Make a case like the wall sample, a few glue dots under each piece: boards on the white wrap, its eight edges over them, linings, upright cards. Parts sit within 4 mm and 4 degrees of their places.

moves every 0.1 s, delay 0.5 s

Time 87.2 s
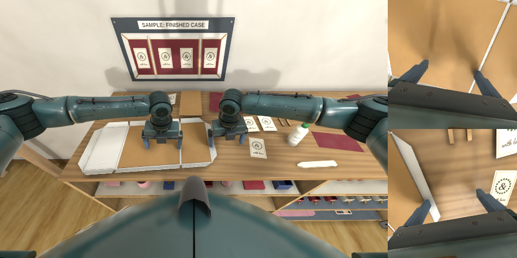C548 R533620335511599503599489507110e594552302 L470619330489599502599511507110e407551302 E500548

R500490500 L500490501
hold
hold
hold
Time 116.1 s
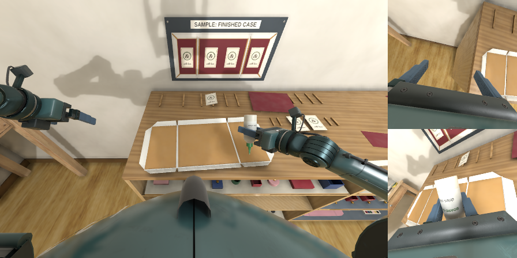C548 R542600336443544569582524552040e627570247 L407581328500587550600500500110e365538238 E500548

hold
hold
hold
R503501498
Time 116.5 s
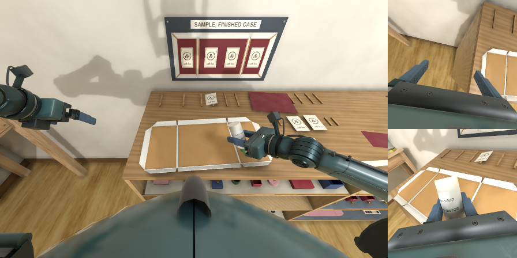C548 R534604332438548562571501570040e626569251 L407581328500587550600500500110e365538238 E500548

R505504497
R504509498
R501512499
R500509500
R500502500
R500493500
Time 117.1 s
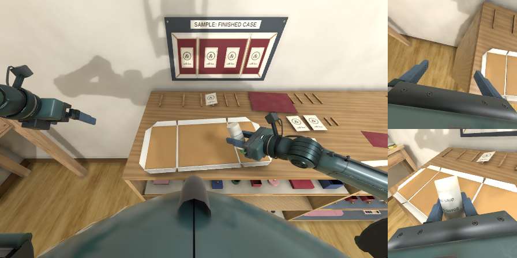C548 R534605332438549562571500571040e626569251 L407581328500587550600500500110e365538238 E500548

R502488500
R515491501
R525497502
R520506502
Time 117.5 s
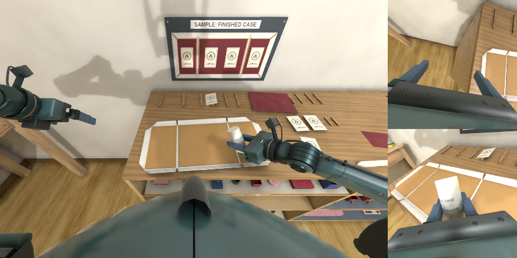C548 R535609331438548562571500571040e626570250 L407581328500587550600500500110e365538238 E500548

R507512501
R501509500
R500502499
R500494499
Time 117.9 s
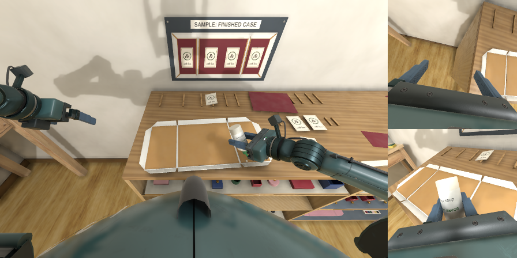C548 R538605331438549562571500571040e628566249 L407581328500587550600500500110e365538238 E500548

R502488500
R514490501
R525497502
R520506502
